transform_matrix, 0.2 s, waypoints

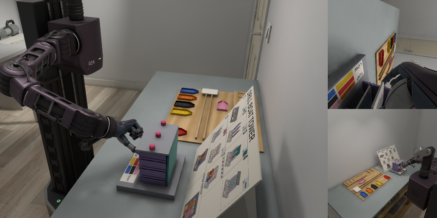R 532 -361 902, 77 13 -63, -16 99 1, 36, tips 13 5 104, 13 71 105, 5 38 53, -9 36 47, -18 35 43. Base. Camera 874 -1010 1419, -34 82 -47, 92 39 1
matrix: -0.623 -0.160 0.765 0.532 -0.091 0.987 0.132 -0.361 -0.777 0.013 -0.630 0.902; gripper: 0.036; thumb: 0.013 0.005 0.104; index: 0.013 0.071 0.105; middle: 0.005 0.038 0.053; ring: -0.009 0.036 0.047; little: -0.018 0.035 0.043
base: 0.000 0.000 0.000

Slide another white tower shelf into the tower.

matrix: -0.575 -0.161 0.802 0.540 -0.082 0.987 0.139 -0.360 -0.814 0.014 -0.581 0.902; gripper: 0.021; thumb: 0.013 0.015 0.104; index: 0.014 0.061 0.104; little: -0.018 0.035 0.042
